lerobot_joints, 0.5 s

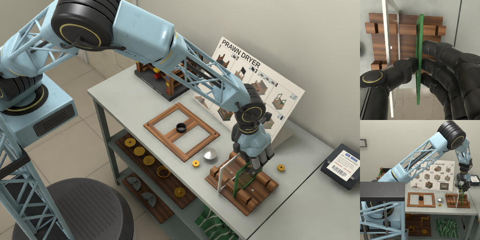R joints 79 47 31 97 -33 34 61, 484 -628 156, 16 -13 -98, -6 -99 12, 0, tips 0 -12 175, 30 9 177, 0 9 178, -30 9 178. Torso joints 588. Camera -138 -921 1066, 47 48 -74, 71 -71 0
{"j1.pos": 79.2, "j2.pos": 46.8, "j3.pos": 31.1, "j4.pos": 96.6, "j5.pos": -33.3, "j6.pos": 33.7, "j7.pos": 60.5, "grip.pos": 0, "thumb_x.pos": 0.0, "thumb_y.pos": -12.4, "thumb_z.pos": 175.3, "index_x.pos": 30.3, "index_y.pos": 9.4, "index_z.pos": 177.1, "middle_x.pos": 0.0, "middle_y.pos": 9.3, "middle_z.pos": 177.7, "ring_x.pos": -30.3, "ring_y.pos": 9.2, "ring_z.pos": 178.0, "t1.pos": 588.2}

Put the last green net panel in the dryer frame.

{"j1.pos": 80.2, "j2.pos": 43.1, "j3.pos": 34.6, "j4.pos": 93.8, "j5.pos": -30.1, "j6.pos": 40.6, "j7.pos": 58.9, "grip.pos": 0, "thumb_x.pos": 0.0, "thumb_y.pos": 13.5, "thumb_z.pos": 161.4, "index_x.pos": 30.3, "index_y.pos": -2.8, "index_z.pos": 171.7, "middle_x.pos": 0.0, "middle_y.pos": -4.1, "middle_z.pos": 172.2, "ring_x.pos": -30.3, "ring_y.pos": -5.2, "ring_z.pos": 171.6, "t1.pos": 588.9}
